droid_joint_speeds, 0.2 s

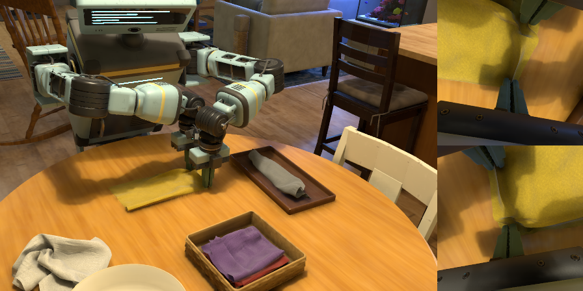R joints 133 -1 -104 101 93 -75 99, 400 83 14, 6 0 -100, 4 -100 0, 2. L joints 129 24 -102 97 96 -80 -107, 508 84 14, -5 0 -100, -4 100 0, 3. Torso joints 291. Base. Camera 1450 -469 717, -75 47 -47, 51 86 5

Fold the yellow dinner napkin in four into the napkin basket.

[0.03, 0.00, 0.04, 0.00, 0.03, -0.03, -0.01, 0.97, 0.04, 0.01, 0.03, 0.02, 0.03, -0.04, 0.00, 0.97, 0.000, 0.000, 0.000, 0.00]
